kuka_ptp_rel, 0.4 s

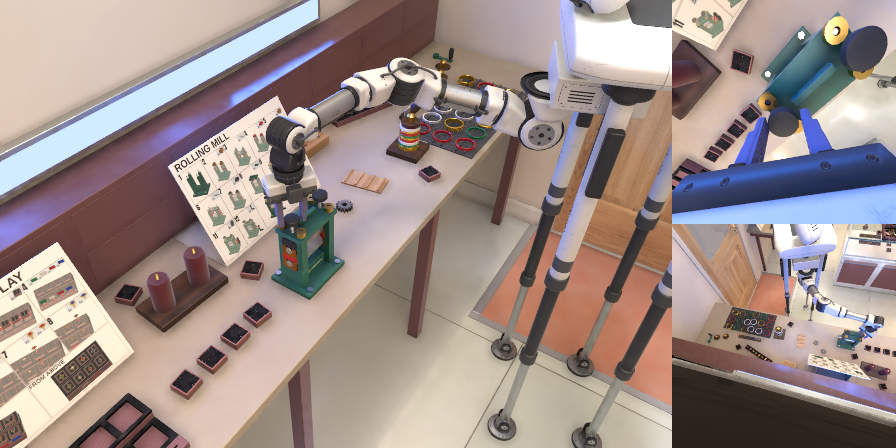R joints -4 107 -100 60 -70 91 118, 773 366 224, -1 0 -100, -81 -58 1, 42. Torso joints 631. Base. Camera 440 1343 1110, 17 -73 -66, -97 -23 0

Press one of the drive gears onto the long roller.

PTP_REL {A1 8.02, A2 3.53, A3 3.72, A4 4.58, A5 3.42, A6 1.75, A7 -0.15}
GRIP(60.4)
